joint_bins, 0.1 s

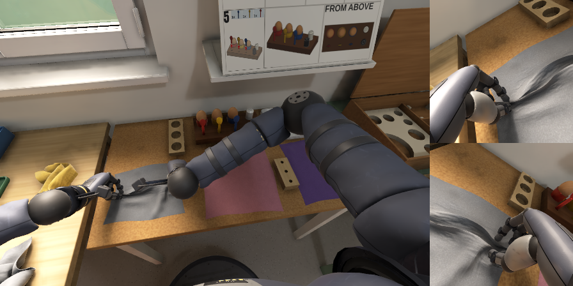R joints 78 8 -116 107 -151 75 -58, 438 74 14, 1 17 -98, 100 0 1, 8, tips 20 29 124, 21 61 125, 6 44 74, -10 40 66, -21 39 59. L joints 57 74 -96 124 21 -42 85, 427 256 14, -1 -21 -98, -100 0 1, 0, tips 17 -38 124, 22 -52 123, 6 -44 74, -10 -40 66, -21 -39 60. Torso joints 665. Base. Head -10 52. Camera 124 -13 609, 61 -11 -79, -17 -98 0

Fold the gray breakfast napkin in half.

128 128 128 128 128 128 128 38 126 126 128 128 128 128 128 128 128 128 128 128 128 128 128 128 128 128 128 128 128 128 0 128 128 128 128 128 128 128 128 128 128 128 128 128 128 128 128 128 128 128 128 128
